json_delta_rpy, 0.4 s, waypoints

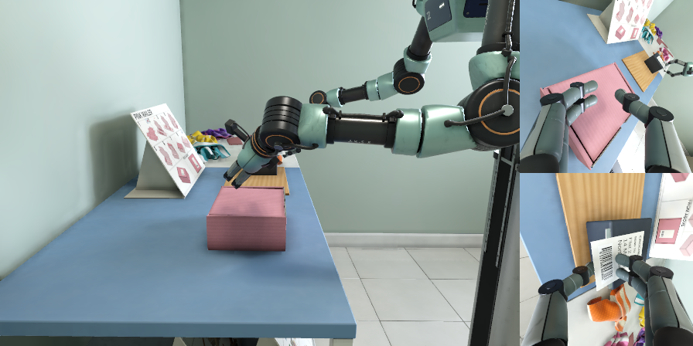R 542 -491 92, 60 13 -79, 77 16 62, 26, tips 0 -22 145, 12 21 146, -12 21 147. L 524 165 169, 49 -69 -53, -45 -73 52, 24, tips 0 21 145, 12 -20 147, -12 -20 146. Base. Camera 307 970 373, 21 -95 -24, -98 -21 0

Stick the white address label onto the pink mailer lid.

{"right": {"position": {"x": 6.7, "y": 1.5, "z": 11.6}, "rotation": {"roll": -0.1, "pitch": 0.0, "yaw": 0.0}, "grip": 0.14, "thumb": {"thumb_x": 0.0, "thumb_y": 5.4, "thumb_z": -0.8}, "index": {"index_x": 0.0, "index_y": -4.0, "index_z": -0.5}, "middle": {"middle_x": 0.0, "middle_y": -5.0, "middle_z": -0.5}}, "left": {"position": {"x": 0.0, "y": -0.1, "z": 0.0}, "rotation": {"roll": -0.1, "pitch": 0.0, "yaw": 0.0}, "grip": 0.18, "thumb": {"thumb_x": 0.0, "thumb_y": -0.3, "thumb_z": 0.0}, "index": {"index_x": 0.0, "index_y": -0.1, "index_z": 0.0}, "middle": {"middle_x": 0.0, "middle_y": -0.2, "middle_z": 0.0}}, "base": {"forward": 0.0, "left": -0.1, "turn_left": 0.0}}
